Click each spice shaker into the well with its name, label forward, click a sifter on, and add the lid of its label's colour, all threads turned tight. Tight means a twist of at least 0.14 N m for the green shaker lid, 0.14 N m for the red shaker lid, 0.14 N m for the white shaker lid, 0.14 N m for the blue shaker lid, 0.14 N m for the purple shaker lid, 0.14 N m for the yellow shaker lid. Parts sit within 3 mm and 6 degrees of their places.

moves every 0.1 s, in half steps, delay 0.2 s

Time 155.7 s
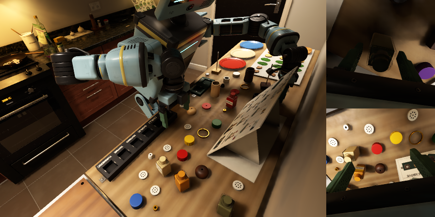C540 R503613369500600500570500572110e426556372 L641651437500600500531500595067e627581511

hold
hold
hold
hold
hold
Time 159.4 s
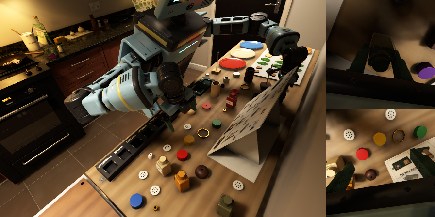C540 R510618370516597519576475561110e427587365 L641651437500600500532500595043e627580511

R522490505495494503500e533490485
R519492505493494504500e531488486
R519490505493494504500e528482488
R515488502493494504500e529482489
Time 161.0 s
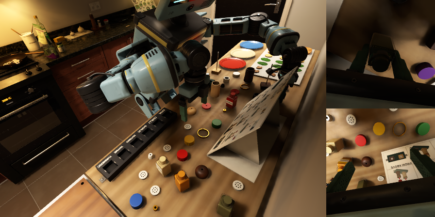C540 R520609371501600502570498572110e446572358 L641651437500600500531500595043e627580511

R502498499
hold
hold
R506500494500512500500 L498480504
R512498485498528501493 L492458510
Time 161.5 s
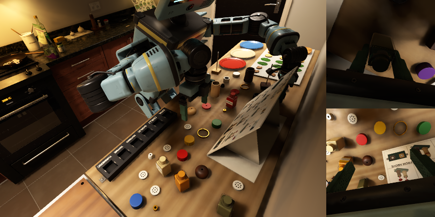C540 R520608370500600500570500572110e446571358 L641651437500600500531500595043e627580511

R520496476498548501500 L476440529
R527498467500564500493e522486498 L455436556
R533498461499576498500e525482499 L440438574
R536496459499582498496 L433446583
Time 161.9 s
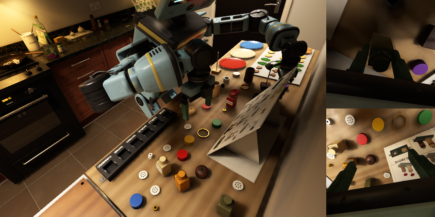C540 R523608367499600500583501556103e449571358 L639644440500600500531500595043e628576515

R534496460499578498500 L434452592
R529498463500568500500 L440454598
R520498476500550500500 L451454605
R512498485499532498500 L465454608e482488605
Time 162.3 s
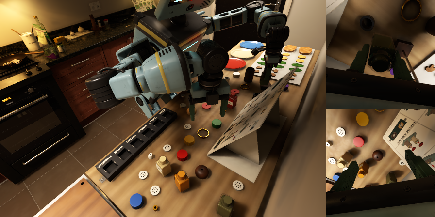C540 R530607359500600500600500500092e455568357 L625632457501600499532500595043e629569534

R506498491499516498500 L477452612e474494607
R503498498500504500497 L490452614e467506611
L504452615e461516608
L515458613e456528604
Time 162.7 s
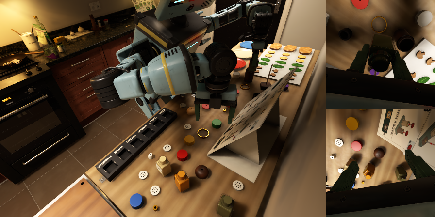C540 R533607354500600500596500473092e458568357 L617622480500600499531500595043e626567558

L520460605e453528592
L518464595
L514470573
L511480549
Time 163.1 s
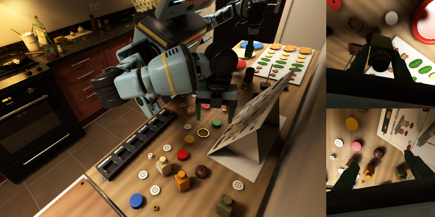C540 R534607355500600500596500473089e458567357 L620612505500600499531501595043e617572581

L507490524
hold
hold
hold
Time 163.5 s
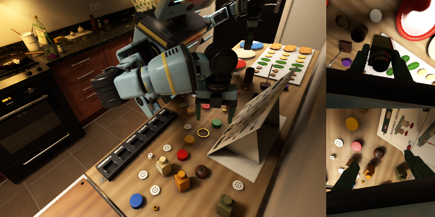C540 R534607355500600500596500473089e458567357 L622607516500600499532501595043e611576589

R498500501
B500496500
B499490500
R498502497 L499498498 B499482500
B499476500
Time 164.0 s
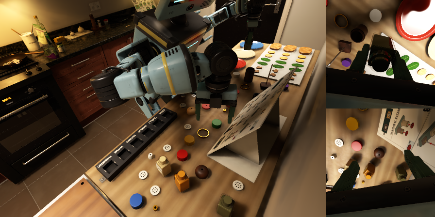C540 R533607355500600500596500473089e458567356 L622608516500600500532500595043e611576588

B499471500
B499468500
B499467501
B499468501
